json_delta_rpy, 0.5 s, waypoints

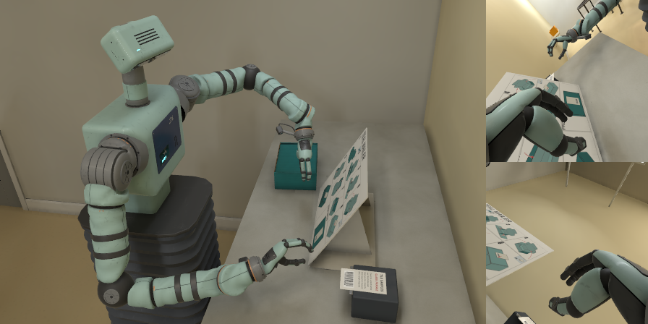R 488 -175 146, 84 39 -38, 34 15 93, 30, tips 13 18 104, 18 60 105, 3 61 106. L 447 194 162, 2 -5 -100, -29 96 -5, 36, tips 13 -15 104, 18 -63 105, 4 -64 105. Base. Camera 578 -1044 922, -23 84 -49, 97 22 -7

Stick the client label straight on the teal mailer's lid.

{"right": {"position": {"x": 66.8, "y": 2.1, "z": -67.8}, "grip": 0.31, "thumb": {"thumb_x": 0.2, "thumb_y": 1.8, "thumb_z": 0.0}, "index": {"index_x": 0.0, "index_y": -1.5, "index_z": 0.0}, "middle": {"middle_x": 0.0, "middle_y": -3.2, "middle_z": 0.0}}, "left": {"position": {"x": 0.4, "y": 0.4, "z": -0.3}, "thumb": {"thumb_x": -0.3, "thumb_y": 0.0, "thumb_z": 0.0}, "middle": {"middle_x": 0.0, "middle_y": 0.5, "middle_z": 0.0}}, "base": {"forward": 0.0, "left": -0.1, "turn_left": 0.0}}
